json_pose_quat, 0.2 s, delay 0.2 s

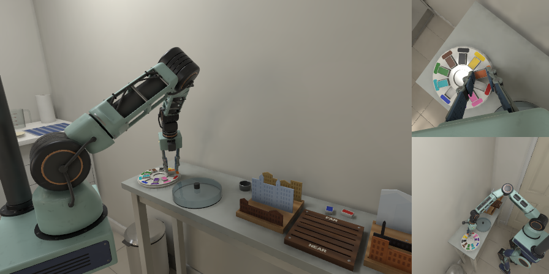R 441 433 52, 8 30 -95, 97 -25 0, 33. Base. Camera 59 -591 504, 47 84 -28, 87 -50 -4
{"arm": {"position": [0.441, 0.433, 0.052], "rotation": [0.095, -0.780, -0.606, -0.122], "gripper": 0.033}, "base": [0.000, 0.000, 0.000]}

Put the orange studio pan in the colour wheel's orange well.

{"arm": {"position": [0.441, 0.433, 0.042], "rotation": [0.095, -0.781, -0.605, -0.123], "gripper": 0.027}}
